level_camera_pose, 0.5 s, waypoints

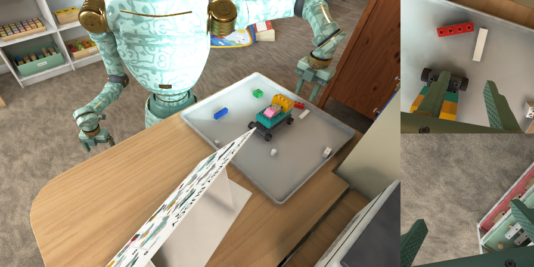R -450 881 694, 0 100 0, 100 0 -2, 110. L 385 543 688, -1 100 -1, 68 0 -73, 45. Base. Camera 1440, 1 74 67, 100 -1 0
R387720423500600500600500498110 L596636422499600499568500427045 B500500500

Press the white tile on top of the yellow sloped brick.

L605654425500600499571499429030
